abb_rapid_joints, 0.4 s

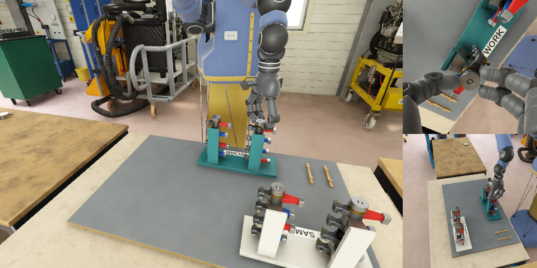R joints 124 14 -130 108 -51 22 -12, 719 -12 193, -1 1 -100, -98 -21 0, 27, tips 0 -25 158, 15 24 160, -15 24 160. Torso joints 686. Base. Camera 1341 -215 525, -86 0 -51, 1 100 -1
MoveAbsJ [123.9,14.2,-130.1,108.0,-51.1,22.4,-12.2], vmax, fine, tool0;
g_MoveTo 26.6;
Set_thumb [0.0,-25.3,158.3];
Set_index [15.2,23.7,160.2];
Set_middle [-15.2,23.9,160.0];
Set_torso [685.5];
Set_base [0.0,0.0,0.0];

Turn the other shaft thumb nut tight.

MoveAbsJ [127.3,11.0,-135.6,108.1,-44.6,24.9,-55.3], vmax, fine, tool0;
g_MoveTo 26.0;
Set_thumb [0.0,-24.3,157.9];
Set_index [15.2,23.8,160.1];
Set_middle [-15.2,24.1,159.9];
